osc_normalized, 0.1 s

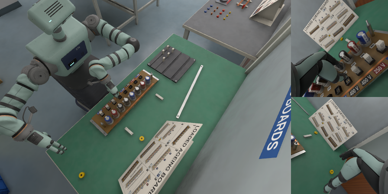R 500 -423 231, 0 0 -100, 100 0 0, 81, tips 13 -10 103, 18 89 104, 3 90 105. L 497 -64 90, 0 0 -100, -99 11 0, 8, tips 12 -24 105, 14 -51 106, 5 -38 53. Base. Camera 891 -281 832, -28 37 -89, 84 55 -3

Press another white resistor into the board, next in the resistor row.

[0.000, 0.004, 0.002, 0.000, 0.000, 0.000, -1.00, 0.000, 0.000, 0.000, 0.000, 0.000, 0.000, 0.000, 0.000, 0.000, 0.030, 0.178, 0.013, 0.000, 0.000, 0.000, 0.64, 0.000, -0.010, 0.000, 0.000, 0.000, 0.000, 0.000, 0.000, 0.007, 0.000, 0.000, 0.000]
